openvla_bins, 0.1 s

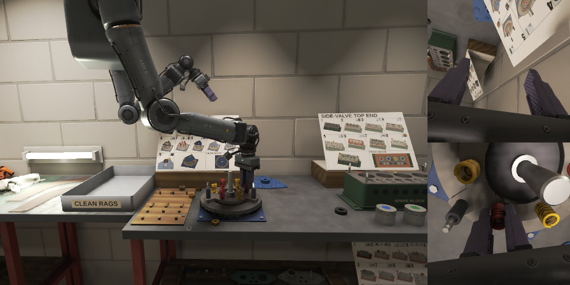R 132 171 934, 1 98 18, -60 -14 79, 21. L -4 -219 1151, 62 75 22, -14 -17 98, 76. Base. Camera 419, -2 -98 -18

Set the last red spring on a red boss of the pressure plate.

128 128 128 128 128 128 0 128 128 128 128 128 128 206 128 128 128
